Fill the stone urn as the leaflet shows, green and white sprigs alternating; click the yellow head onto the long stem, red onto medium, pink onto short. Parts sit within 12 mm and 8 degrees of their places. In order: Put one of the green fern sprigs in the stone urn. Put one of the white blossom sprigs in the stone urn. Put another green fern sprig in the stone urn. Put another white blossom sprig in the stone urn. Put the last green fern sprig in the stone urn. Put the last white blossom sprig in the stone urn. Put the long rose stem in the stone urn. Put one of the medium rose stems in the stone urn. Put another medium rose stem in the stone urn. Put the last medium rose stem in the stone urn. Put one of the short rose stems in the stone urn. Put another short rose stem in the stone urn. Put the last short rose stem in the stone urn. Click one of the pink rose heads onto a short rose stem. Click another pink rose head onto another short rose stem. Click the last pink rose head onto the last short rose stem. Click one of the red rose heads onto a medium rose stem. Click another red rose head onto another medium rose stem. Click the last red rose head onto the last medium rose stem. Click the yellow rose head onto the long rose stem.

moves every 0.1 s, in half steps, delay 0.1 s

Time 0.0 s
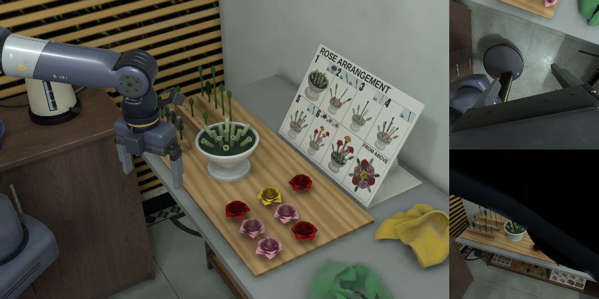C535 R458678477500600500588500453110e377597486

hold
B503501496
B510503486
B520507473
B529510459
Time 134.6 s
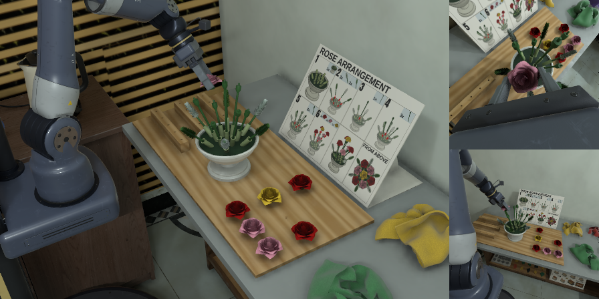C535 R483695598550582471496469405061e408600561

R500510496
R502506498
hold
R500498498
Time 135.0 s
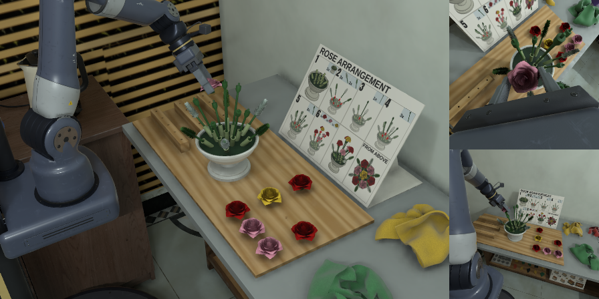C535 R483698597550582471496469405061e409600562

hold
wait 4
R500500496
hold
hold
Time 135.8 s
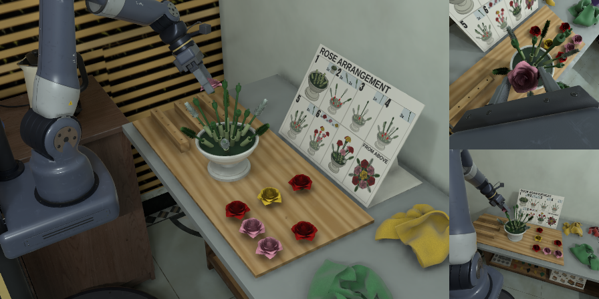C535 R483698597550582471496469405061e409600561

hold
R501508492
R501516488502500500500
R503514490
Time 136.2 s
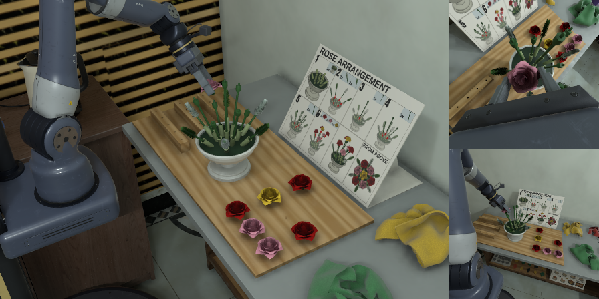C535 R483699596550582471496469405061e409600561

R502508494
hold
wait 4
R498500498
R498502498
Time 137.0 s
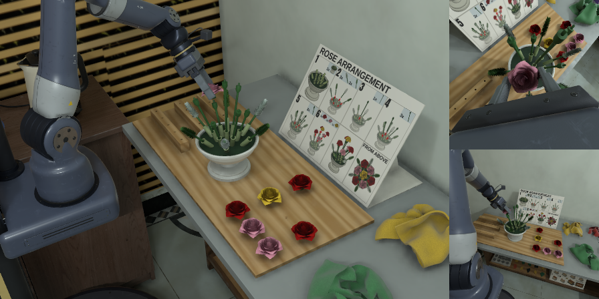C535 R483701595550582472496470405061e410600562

R500506498
R500510496
R502510496
R502508496
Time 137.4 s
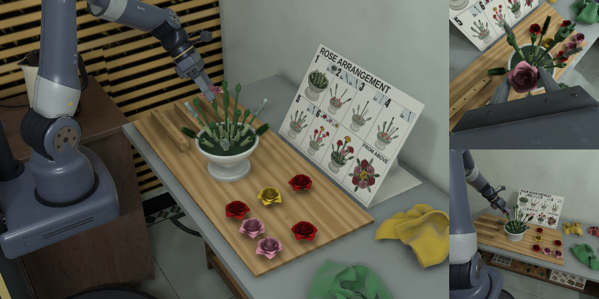C535 R483703595550582472496470405061e410601562

R500510494
R500510494
R502512494
R503516492
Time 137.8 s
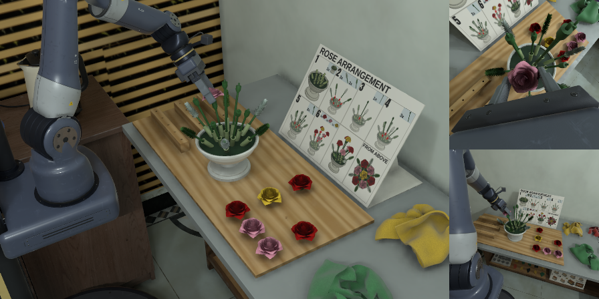C535 R483704594551582472496470405061e411601563

R500500498500500500500
R500498498500500502500
hold
hold
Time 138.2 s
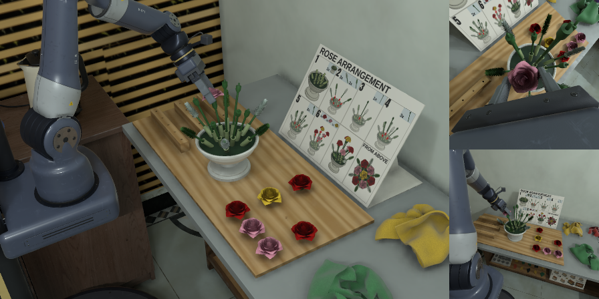C535 R484704594551582472496470405061e411601563

hold
hold
R500498498500500500510
R500498498500500500507
hold
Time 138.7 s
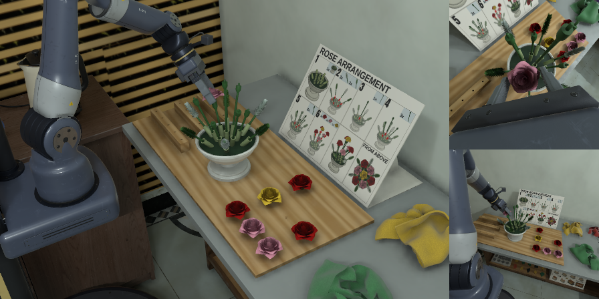C535 R484704594550582472496470405071e411601563

hold
hold
R493472508500500500508
R487442515
R479422510
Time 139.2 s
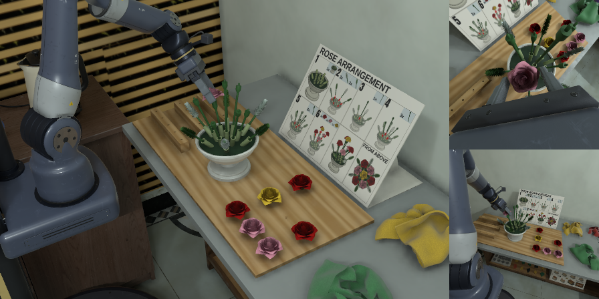C535 R483704594550582472496470405068e410601562

R472418496500502500500
R469426464502508500500
R467442429504514500500
R477466404506520498500
